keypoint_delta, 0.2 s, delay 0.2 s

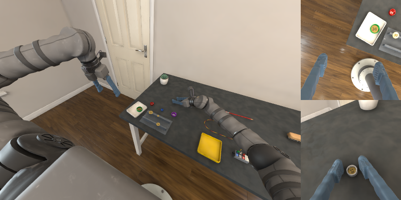R 213 567 603, -45 56 69, 84 0 55, 33. L -226 336 428, 7 98 19, 94 0 -34, 98. Camera 592, 0 68 73, 100 0 0

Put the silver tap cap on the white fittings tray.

R500503500513499507488499491 L500500500
